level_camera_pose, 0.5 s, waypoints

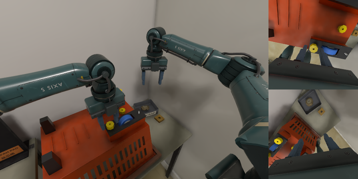R 86 300 502, 0 100 0, 100 0 4, 70. L -88 337 281, 0 100 0, 82 0 57, 42. Base. Camera 664, 0 57 82, 100 0 0
R521575375500600500600500504070 L478584320500600500582500557042 B500500500

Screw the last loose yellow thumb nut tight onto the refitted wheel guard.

R496577359500600500594500535070 L459576311
